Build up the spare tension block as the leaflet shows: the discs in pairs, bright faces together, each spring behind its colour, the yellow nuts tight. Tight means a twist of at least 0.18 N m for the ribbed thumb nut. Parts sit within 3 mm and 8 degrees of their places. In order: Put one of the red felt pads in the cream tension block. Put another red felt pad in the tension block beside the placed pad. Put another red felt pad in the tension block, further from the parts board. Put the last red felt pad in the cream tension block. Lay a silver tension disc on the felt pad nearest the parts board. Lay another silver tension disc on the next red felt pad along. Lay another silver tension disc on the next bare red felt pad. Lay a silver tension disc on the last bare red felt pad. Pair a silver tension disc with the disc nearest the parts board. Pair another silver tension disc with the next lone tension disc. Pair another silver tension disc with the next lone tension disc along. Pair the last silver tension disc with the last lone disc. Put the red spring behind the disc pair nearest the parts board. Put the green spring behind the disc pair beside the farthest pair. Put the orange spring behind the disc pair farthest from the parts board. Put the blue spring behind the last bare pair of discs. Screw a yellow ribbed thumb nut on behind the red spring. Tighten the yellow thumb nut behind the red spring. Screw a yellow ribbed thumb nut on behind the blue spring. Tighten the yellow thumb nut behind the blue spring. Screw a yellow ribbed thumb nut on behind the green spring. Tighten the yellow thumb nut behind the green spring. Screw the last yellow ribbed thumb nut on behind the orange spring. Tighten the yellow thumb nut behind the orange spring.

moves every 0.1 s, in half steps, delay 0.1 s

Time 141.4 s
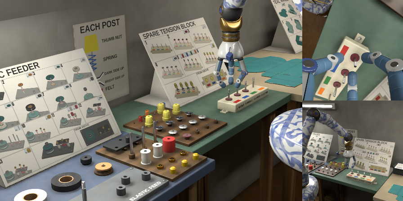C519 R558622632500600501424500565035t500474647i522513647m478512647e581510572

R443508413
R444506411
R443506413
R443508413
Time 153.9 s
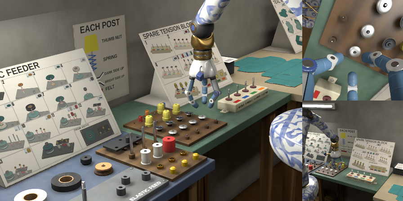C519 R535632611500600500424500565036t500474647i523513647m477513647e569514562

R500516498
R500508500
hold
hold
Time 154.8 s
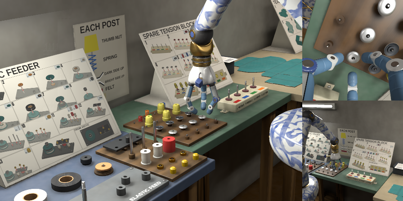C519 R535636611500600500424500565036t500474647i523513647m477513647e567516564

R500522502
R498518500
R500514500
R500508500
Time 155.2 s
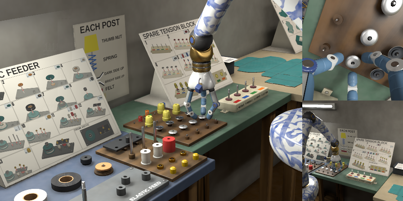C519 R534641611500600500424500565036t500474647i523513647m477513647e566518566

hold
R500500500
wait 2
Rt500503500i497498500m503499500
Rt500505500i495497500m505497500
Rt500505500
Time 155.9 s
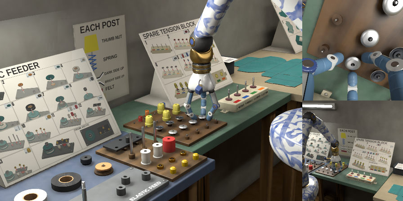C519 R534641611500600500424500565034t500475647i522512647m478513647e565518566

Rt500505500i495497500m505497500
Rt500505500i495497500m505497500
Rt500505500i495497500m505497500
Rt500502499i496498498m503498498
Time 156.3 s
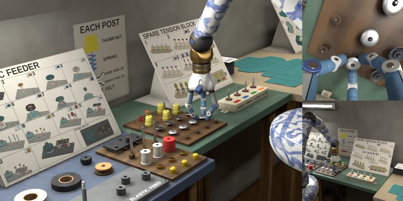C519 R534641611500600500424500565024t500480647i517510648m483510648e566518566

Rt500504497i493496496m507497496
R500500500
R500494500m506497497
R500484500
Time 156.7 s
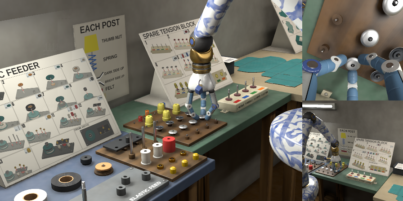C519 R534641611500600500424500565023t500480646i517509647m483509647e566518566

R500472500
R502462500
R507452509
R516444520
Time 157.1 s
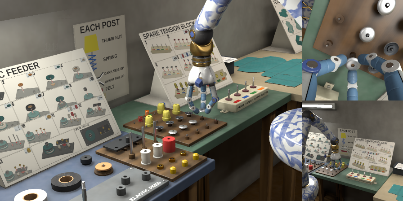C519 R535634611500600500424500565023t500480646i517509647m483509647e568515564

R530444538
R546450556
R557460567
R562468573
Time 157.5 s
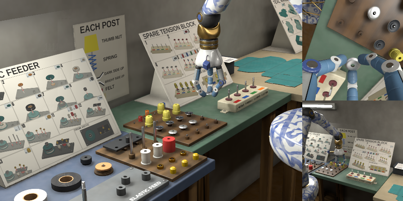C519 R544622623500600500424500565023t500480646i517509647m483509647e577510566

R562474575
R558478571e513506532
R551484564
R543494551
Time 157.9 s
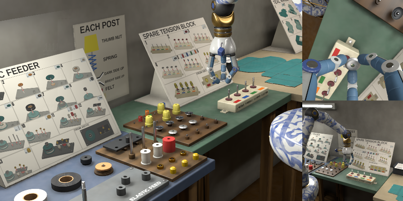C519 R557617638500600500424500565023t500480646i517509647m483509647e580511574

R530510536
R516522520
R507524509
R502518502
